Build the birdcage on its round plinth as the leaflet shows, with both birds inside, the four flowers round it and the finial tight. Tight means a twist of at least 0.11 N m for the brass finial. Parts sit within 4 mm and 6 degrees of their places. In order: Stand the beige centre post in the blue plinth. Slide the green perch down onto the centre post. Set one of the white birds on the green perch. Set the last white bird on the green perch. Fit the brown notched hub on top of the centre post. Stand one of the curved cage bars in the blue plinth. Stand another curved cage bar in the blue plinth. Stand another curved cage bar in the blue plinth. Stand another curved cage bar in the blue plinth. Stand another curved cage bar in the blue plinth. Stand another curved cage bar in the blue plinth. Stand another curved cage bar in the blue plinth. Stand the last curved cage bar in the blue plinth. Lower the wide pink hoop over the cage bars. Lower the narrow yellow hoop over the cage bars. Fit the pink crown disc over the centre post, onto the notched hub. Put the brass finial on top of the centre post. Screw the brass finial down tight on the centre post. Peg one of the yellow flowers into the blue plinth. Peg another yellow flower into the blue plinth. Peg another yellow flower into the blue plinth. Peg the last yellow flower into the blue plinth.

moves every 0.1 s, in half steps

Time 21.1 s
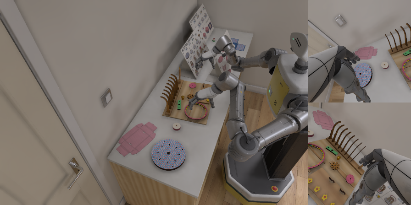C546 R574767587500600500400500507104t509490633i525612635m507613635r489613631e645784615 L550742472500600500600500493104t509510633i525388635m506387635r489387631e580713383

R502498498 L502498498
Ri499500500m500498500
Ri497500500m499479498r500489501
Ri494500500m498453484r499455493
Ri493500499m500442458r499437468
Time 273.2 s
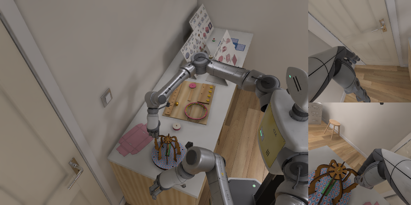C546 R484775444508599492483494402000t517543633i518557635m507548568r488547560e552702518 L498722345500600500597500523104t509510633i525388635m506387635r489387631e554693269

R504524498t502525489
R504514500t502525489
R504504500500500500500t502525489
Rt502525489
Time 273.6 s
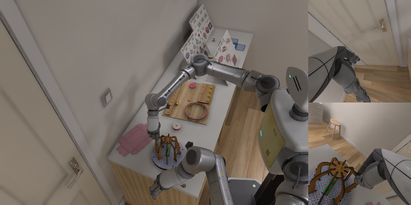C546 R484779444508599492484494402000t517543633i518557635m507548568r488547560e551704518 L498722345500600500597500523104t509510633i525388635m506387635r489387631e554693269

Rt502525489
Rt502525489
Rt502525489
R502498502t502525489
R502498504t502525489
Rt502525489
Rt502525489
Rt502525489
Rt502525489
Rt502525489
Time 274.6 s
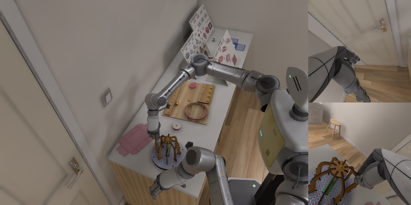C546 R484779444508599492484494402000t517543633i518557635m507548568r488547560e552705518 L498722345500600500597500523104t509510633i525388635m506387635r489387631e554693269

R500500502498502500500t502525489
R500502502496502500500t502525489
R502504502t502525489
R502502500t502525489
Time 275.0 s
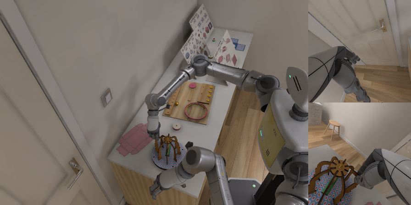C546 R484780444508599491483492402000t517543633i518557635m507548568r488547560e552706518 L498722345500600500597500523104t509510633i525388635m506387635r489387631e554693269

R502502500t502525489
R502504500t502525489
R502506500t502525489
R502506500t502525489
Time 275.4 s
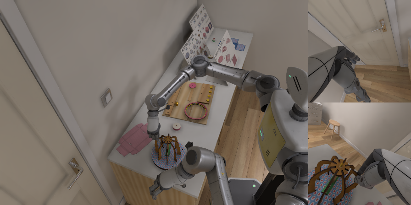C546 R484781444508599491483492402000t517543633i518557635m507548568r488547560e552707518 L498722345500600500597500523104t509510633i525388635m506387635r489387631e554693269

R504504500t502525489
R506502500t502525489
R508500499500500504500t502525489
R510498501500500506500t502525489
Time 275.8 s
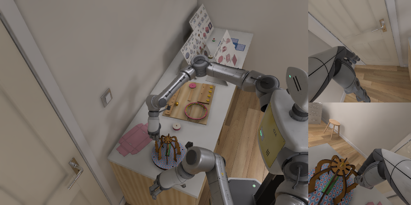C546 R484782444506599491483492402000t517543633i518557635m507548568r488547560e552707518 L498722345500600500597500523104t509510633i525388635m506387635r489387631e554693269

R512498499500500506500t502525489
R510498499t502525489e500496500
R506498500500500502500t502525489e496492496
R502498500t502525489e496498494
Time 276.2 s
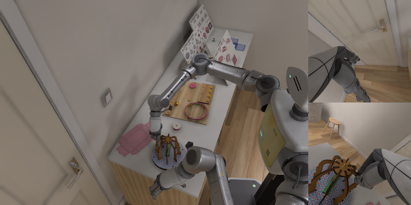C546 R485782444504600491483492402000t517543633i518557635m507548568r488547560e553705520 L498722345500600500597500523104t509510633i525388635m506387635r489387631e554693269

Rt502525489e496506494
Rt502525489
R508504501500500502500t502525489
R514508501503500508500t502525489i505473486
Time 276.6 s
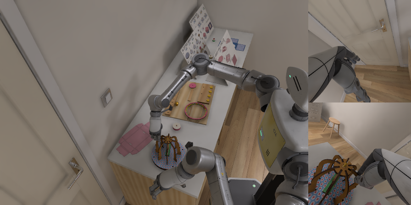C546 R486783444503600492483492402000t517543633i518557635m507548568r488547560e554705520 L498722345500600500597500523104t509510633i525388635m506387635r489387631e554693269

R516510499503500508500t502525489
R510504497500500506500t502525489
Rt502525489
Rt502525489
Rt502525489
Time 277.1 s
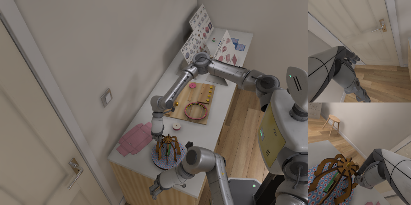C546 R487784444499600492484492402000t517543633i518557635m507548568r488547560e555705522 L498722345500600500597500523104t509510633i525388635m506387635r489387631e554693269

Rt501513495i502486494
Rt500499500i500499500
Ri500501500
hold
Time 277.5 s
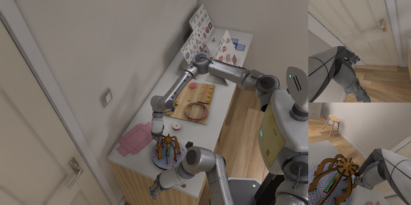C546 R487784444499600492484492402000t517541634i518559636m507548568r488547560e555705522 L498722345500600500597500523104t509510633i525388635m506387635r489387631e554693269

Rt500500499i500501500
Rt500499500
Rt499495500i499505500m500500501
Rt499493500i499507499m500499505r500498505
Rt499495501m500499504r500499505
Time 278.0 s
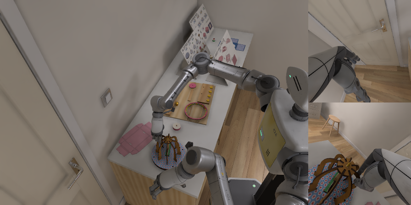C546 R487784444499600492484492402004t516536634i517564635m507548571r489546563e555705522 L498722345500600500597500523104t509510633i525388635m506387635r489387631e554693269

Rm499499508r500499506
R502494500i500501501r501499506
R502490500m500500506
R502480502r500498504
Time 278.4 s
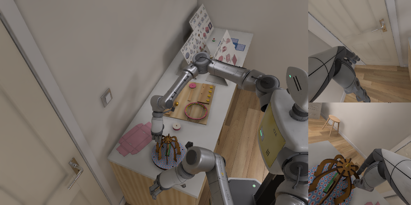C546 R487783444499600492484492402006t516535635i517567636m507547579r489544570e555704522 L498722345500600500597500523104t509510633i525388635m506387635r489387631e554693269

R502470502500502500500m500500502r500499502
R507464509500508500500
R516464523500516500500
R525474540502526500500t500498500i499503500
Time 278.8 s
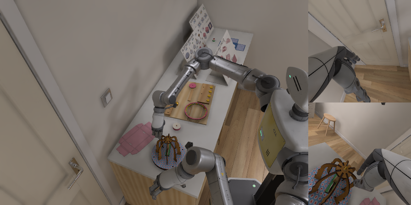C546 R489776447499600493475493404006t516535635i517566636m507547580r489543571e558699525 L498723345500600500597500523104t509510633i525388635m506387635r489387631e554693269

R533490558502534500500e548460542
R538506567500536500500e552464542
R538518569500536500500t500499500e553476540
R538524567502538500500e553490538
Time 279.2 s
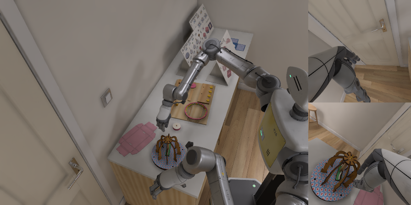C546 R496778462497600495449494414009t516533635i516569636m507547580r489543571e570691535 L498722345500600500597500523104t509510633i525388635m506387635r489387631e554693269

R539526565502538498500
R539526563500538498500
R539530563502538500500
R537528563502536500500
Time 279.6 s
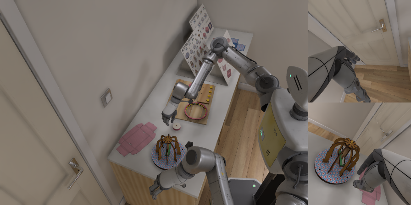C546 R505784476497600497426496432009t516533635i516569636m507547580r489543571e585695544 L498722345500600500597500523104t509510633i525388635m506387635r489387631e554692269

R537528565500538500500
R538528567502538500500
R535528565502538500500
R535528565502538500500
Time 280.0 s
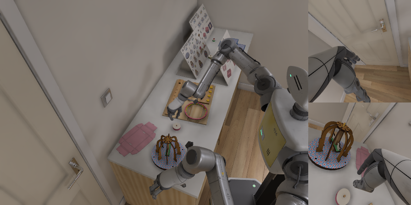C546 R512790491497600498410497457009t516533635i516569636m507547580r489543571e600702550 L498722345500600500597500523104t509510633i525388635m506387635r489387631e554692269

R535530565502538500500
R535528565500538498500
R537528565500538498500
R537528563502538500500
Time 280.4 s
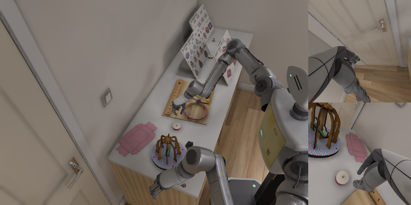C546 R520797506498600499401498485009t516533635i516569636m507547580r489543571e611705553 L498722345500600500597500523104t509510633i525388635m506387635r489387631e554692269

R535528563502538500500
R535528565502536498500
R535528565500536498500e522502502
R535526561500536498500
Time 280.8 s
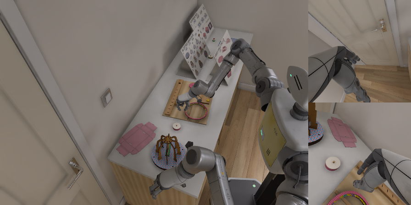C546 R528803521499600499401499513009t516533635i516569636m507547580r489543571e619706554 L498722345500600500597500523104t509510633i525388635m506387635r489387631e554692269

R533526558502536498500
R530524550502528498500
R526522542502518500500
R519520533502510500500
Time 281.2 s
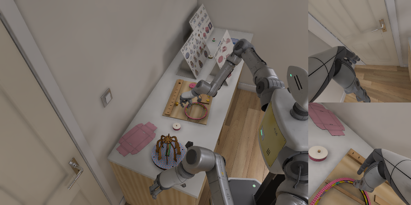C546 R534809531500600500405500531009t516533635i516569636m507547580r489543571e624707554 L498722345500600500597500523104t509510633i525388635m506387635r489387631e554692269

R514520521500504500500
R509514511
hold
hold
hold
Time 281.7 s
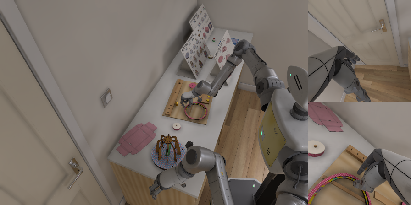C546 R535811534500600500405500532009t516533635i516569636m507547580r489543571e625708554 L498722345500600500597500523104t509510633i525388635m506387635r489387631e554692269

hold
hold
R502496498
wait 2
R500498498
hold
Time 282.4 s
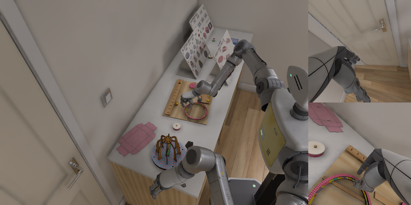C546 R535811534500600500405500532009t516533635i516569636m507547580r489543571e625708554 L498722345500600500597500523104t509510633i525388635m506387635r489387631e554692269

R502500498
R500510502
R497522506
R498526504
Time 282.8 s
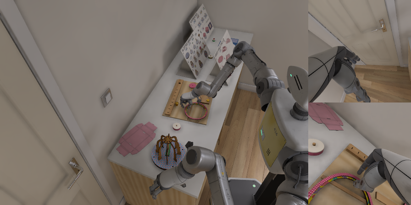C546 R534814534500600500405500532009t516533635i516569636m507547580r489543571e624711554 L498722345500600500597500523104t509510633i525388635m506387635r489387631e554692269

R500524502
R502512500
hold
hold
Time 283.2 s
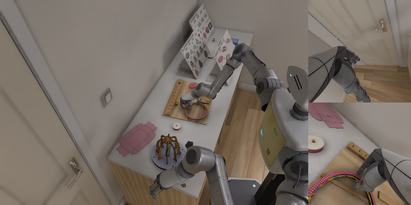C546 R534817535500600500405500532009t516533635i516569636m507547580r489543571e624714553 L498722346500600500597500523104t509510633i525388635m506387635r489387631e554692269

hold
Rt501505500i501495500
Rt501506500i501494500
Rt501506500i501494500
Rt501505500i500494500
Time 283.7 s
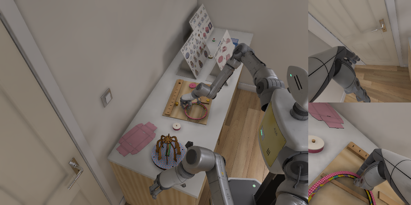C546 R534817535500600500405500532001t516538635i517564636m507547580r489543571e624714553 L498722345500600500597500523104t509510633i525388635m506387635r489387631e554692269

Rt500501500i500494500
Rt500499500i501493500
Rt501506498i501493498
Rt502519493i503485493m500500497r500500498
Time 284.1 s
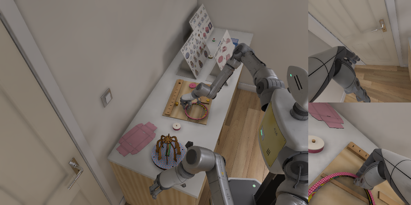C546 R534817535500600500405500532000t516538635i518559637m507547580r489543571e624714553 L498722345500600500597500523104t509510633i525388635m506387635r489387631e554692269

Rt503530488i504478488r500500497
Rt504531486i505475486m500500496r500500497
Rt504529487m500500497r500500497
Rt503527488i504473486m500500497r500500497
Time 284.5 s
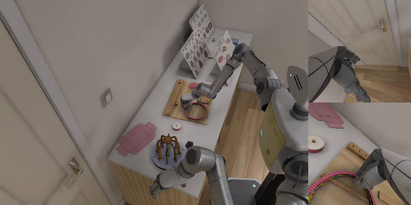C546 R534817535500600500405500532000t517542634i518559635m507547576r489543568e624714553 L498722345500600500597500523104t509510633i525388635m506387635r489387631e554692269

R502494498t503527488m500500497r500500497
R502486498t503527488m500500497r500501497
R500478500t503527488i504473486m500500497r500501497
R502476500t503527488m500500497r500501497
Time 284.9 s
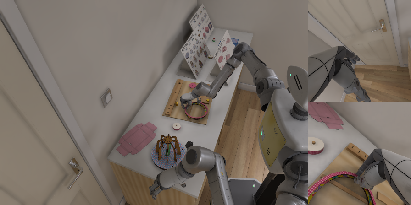C546 R534815535500600500405500532000t517542634i519559636m507547572r489544564e625712554 L498722345500600500597500523104t509510633i525388635m506387635r489387631e554692269

R502476498t503527488m500500497r500501497
R502478498t503527488m500501497
R502478500t504527488r500501499
R502478500t504527488r500501499
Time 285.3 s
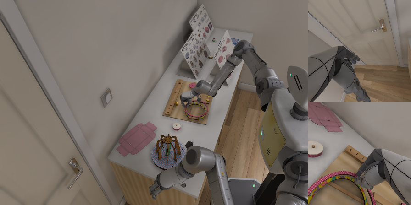C546 R534810535500600500405500532000t517542634i518559635m507548568r489545561e625708554 L498722345500600500597500523104t509510633i525388635m506387635r489387631e554692269

R502484498t504527488m500501499
R502492498t504527488
Rt504527488
Rt504527488
Rt504527488
Rt504527488
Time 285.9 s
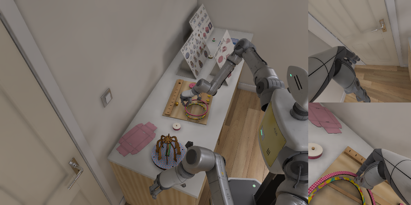C546 R534809535500600500405500532000t517542634i518559635m507549568r489546560e625707554 L498722345500600500597500523104t509510633i525388635m506387635r489387631e554692269

R502496496t504527488
R497486488t504527488e486494499
R490476479t504527488
R479464460t504527488
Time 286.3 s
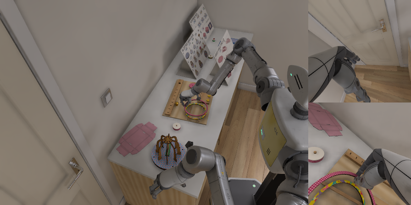C546 R532805531500600500405500532000t517542634i518559635m507549568r489546560e624705554 L498722346500600500597500523104t509510633i525388635m506387635r489387631e554692269

R471456440t504527488
R462448429500498500500t504527488
R459446421500496500500t504527488
R457446419500490500500t504527488
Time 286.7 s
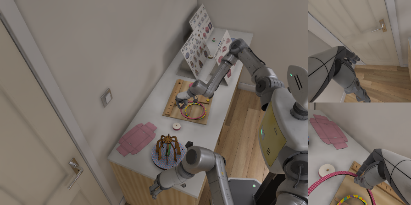C546 R523794516500600500405500530000t517542634i518559635m507549567r489546560e617706553 L498722345500600500597500523104t509510633i525388635m506387635r489387631e554692269

R457446419500486500500t504527488
R457448419500484498500t504527488
R457448419500484498500t504527488
R457446419500484500500t504527488e434510483
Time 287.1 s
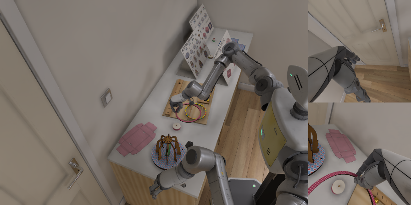C546 R513783498501600500402501518000t517542634i518558635m507549567r489546560e605709551 L498722345500600500597500523104t509510633i525388635m506387635r489387631e554692269

R457448419500484500500t504527488e432504481
R457448419500482500500
R457448419500482500500
R457452417498484500500
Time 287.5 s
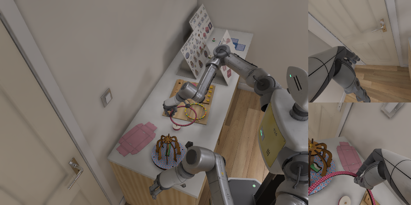C546 R504774483501600500400501507000t517542634i518558635m507549567r489546560e590710546 L498722345500600500597500523104t509510633i525388635m506387635r489387631e554692269

R457454415498484500500
R455458415500484500500
R453464416500484502500e420502450
R453474412500484502500
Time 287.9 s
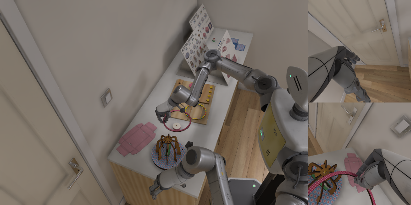C546 R494765464501600500400501494000t517542634i518558635m507549567r489546560e574711537 L498722345500600500597500523104t509510633i525388635m506387635r489387631e554693269

R454486409500484500500
R455506413498484500500
R457528419498484500500
R465556435498486502500
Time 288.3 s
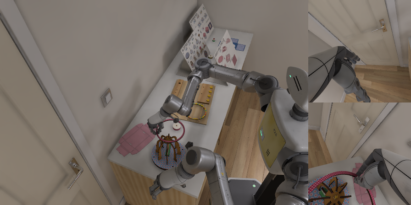C546 R482768443502600500402502480000t517542634i518558635m507549567r489546560e558716524 L498722345500600500597500523104t509510633i525388635m506387635r489387631e554692269

R476578454500490502500e474548458
R488586475500494502500
R495582488
R502572498
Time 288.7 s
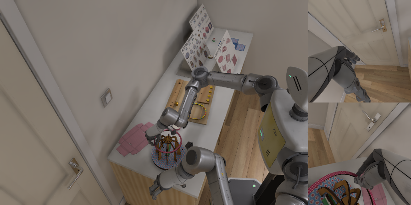C546 R479786437502600500403502476000t517542634i518558635m507549567r489546560e555726516 L498722345500600500597500523104t509510633i525388635m506387635r489387631e554692269

R504558502
R504544504
R502530502
R502516502
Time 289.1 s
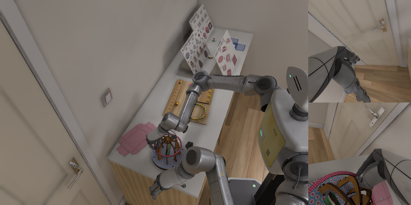C546 R479795437501600500403501477000t517542634i518558635m507549567r489546560e557733515 L498722345500600500597500523104t509510633i525388635m506387635r489387631e554692269

hold
hold
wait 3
R502498502
R502498504
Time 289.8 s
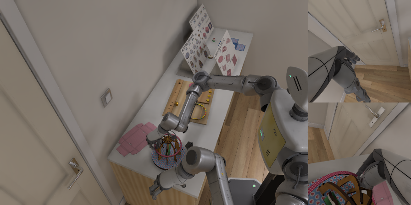C546 R479795437501600500403501477000t517542634i518558635m507549567r489546560e557734515 L498722345500600500597500523104t509510633i525388635m506387635r489387631e554693269

hold
hold
R504500500
R502500500
R498504498502498494500
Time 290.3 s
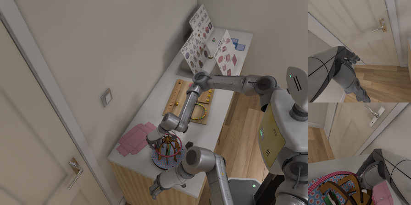C546 R479795438501600500403501477000t517542634i518558635m507549567r489546560e557734515 L498722345500600500597500523104t509510633i525388635m506387635r489387631e554693269

R494508497501498488500
R496508496501498490500
R500506498
R504506500
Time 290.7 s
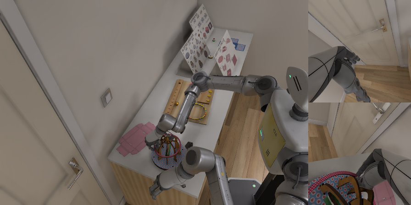C546 R478798437508600501403508475000t517542634i518558635m507549567r489546560e555733512 L498723345500600500597500523104t509510633i525388635m506387635r489387631e554693269

R504506502
R506504502e498498498
R508500503
R508498503
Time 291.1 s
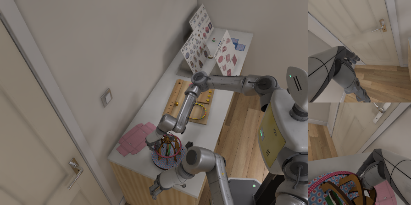C546 R479799437508600501403508475000t517542634i518558635m507549567r489546560e555733513 L498722345500600500597500523104t509510633i525388635m506387635r489387631e554692269

R510500503498500502500
R508500501498500504500
R504500502498500504500
R502500502498500504500
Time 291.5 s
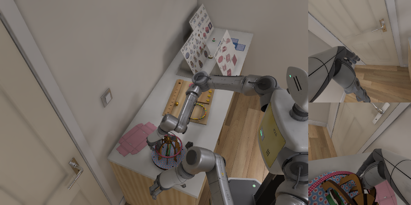C546 R480799437505600500403505475000t517542634i518558635m507549567r489546560e556734514 L498722345500600500597500523104t509510633i525388635m506387635r489387631e554692269

R502504502500500504500
R500506500
R500508500
R500506500
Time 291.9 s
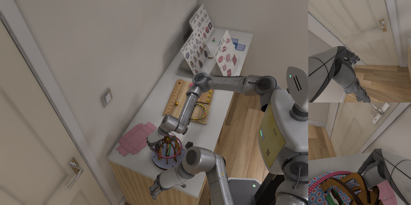C546 R480801437504600500403503475000t517542634i518558635m507549567r489546560e557735514 L498722345500600500597500523104t509510633i525388635m506387635r489387631e554692269

hold
hold
hold
hold
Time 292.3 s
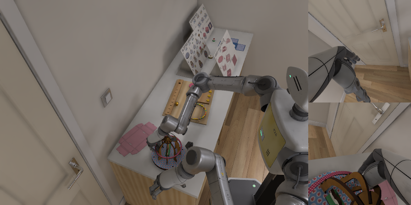C546 R479801437504600500403503475000t517542634i518558635m507549567r489546560e557736514 L498722345500600500597500523104t509510633i525388635m506387635r489387631e554692269

R502508500500500496500t506524490i504476489
R502518500501500492500t506518493i503482492
R500520500502500494500t505514495i502486494
R500518500502500494500t505511496i500488495
